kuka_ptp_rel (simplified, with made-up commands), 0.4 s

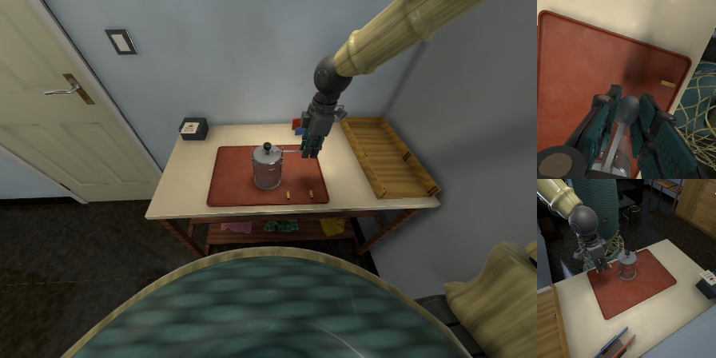R joints 159 19 19 127 -32 -41 127, 567 -160 156, 0 6 -100, -100 1 0, 23. Torso joints 401. Base. Camera 126 -5 560, 62 -3 -78, -5 -100 0

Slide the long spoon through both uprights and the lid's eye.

PTP_REL {A1 0.23, A2 -3.76, A3 1.26, A4 -0.90, A5 0.90, A6 -1.51, A7 1.49}
GRIP(12.3)
